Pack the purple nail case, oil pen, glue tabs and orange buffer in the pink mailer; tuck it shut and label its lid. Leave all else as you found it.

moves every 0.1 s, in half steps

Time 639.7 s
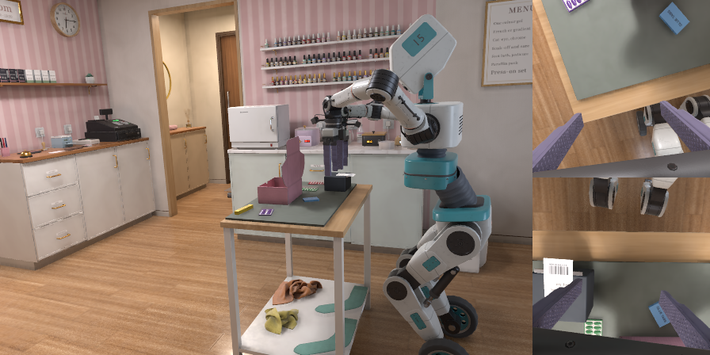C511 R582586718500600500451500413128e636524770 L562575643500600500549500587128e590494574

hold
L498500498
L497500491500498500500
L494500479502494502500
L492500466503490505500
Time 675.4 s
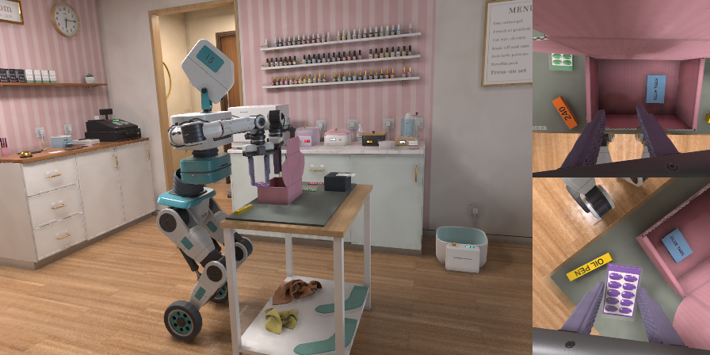C511 R489590679501600500589500546056e429529630 L509590734501600499480500402051e518536804

R549486592502434502500 L511502612502478502500e505502609
R555496591500438500500 L511510608502476502500e496506605
R557498591500438500500 L510522605502474502500
R554510587500442500500 L508544593502474500500
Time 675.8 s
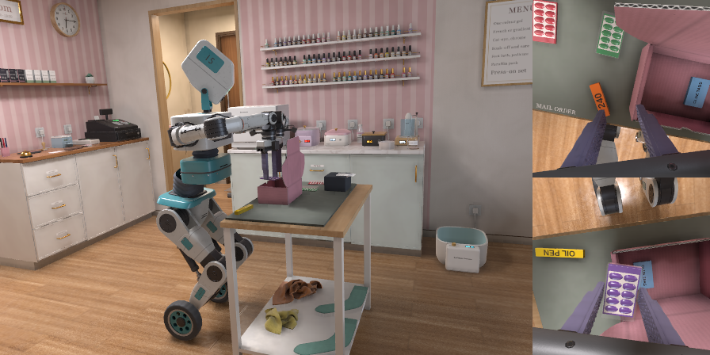C511 R501589699499600499557501582056e448526642 L511593757500600499499499400051e517538829

R549530578502448498500 L507570572502476500500
R535558553502464498500 L505574550502480500500
R516586523500484498500 L502558533502486500500
R504592503 L501534518500492500500
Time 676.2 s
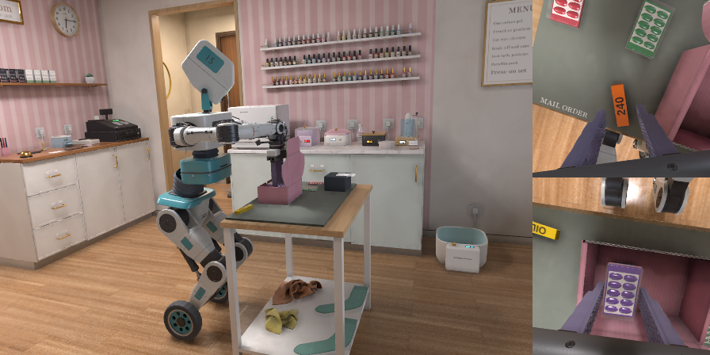C511 R507604709499600500537501593056e459532652 L512607768500600500512500401051e513545842

R500578498
R500554498
R500534500
R500516500 L500500500
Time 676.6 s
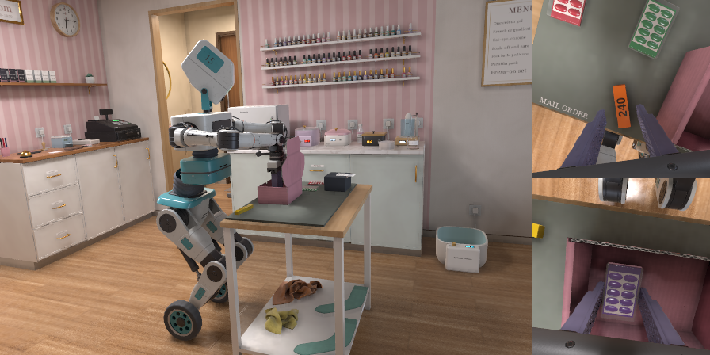C511 R507615709500600500537500593056e459539652 L512608768500600500513500401051e513546843

R498506500
hold
hold
hold
R500498500500500500507 L500512498
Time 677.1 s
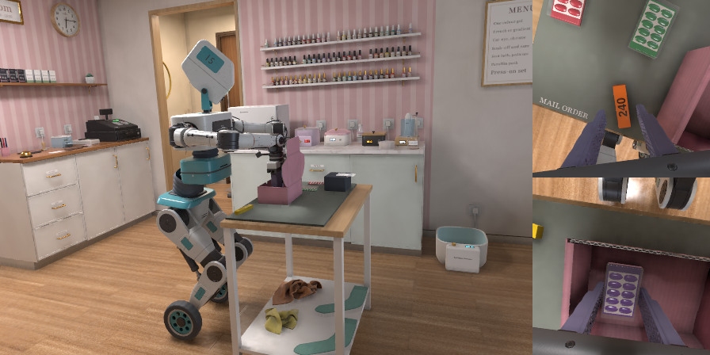C511 R507615709500600500538500593056e459539651 L512608768500600500513500401051e513546843

L500524498500502500500
L500536498
L498544500
L500536500
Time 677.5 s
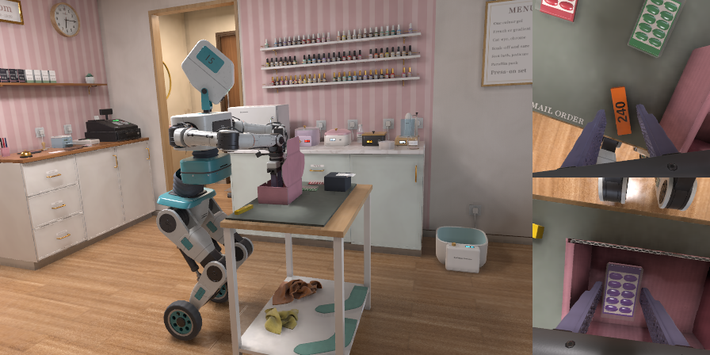C511 R507615709500600500537500593063e459539651 L512615768500600500512500401051e512549843

L500522500
L500510500
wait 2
L500500500500500500471
hold
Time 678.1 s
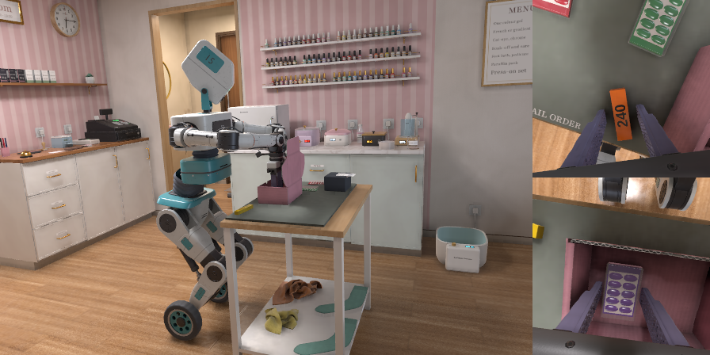C511 R507615709500600500538500593063e459539651 L512618768500600500512500401051e512551843

hold
hold
hold
hold
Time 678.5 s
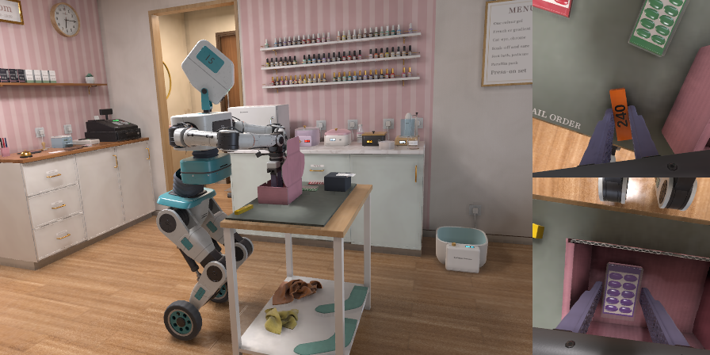C511 R507615709500600500538500593063e459539651 L512618768500600500512500401024e512551843

R500498500 L500498500
R500484500 L500484500
R500464500 L500464498
R500436500 L500438490500506500500
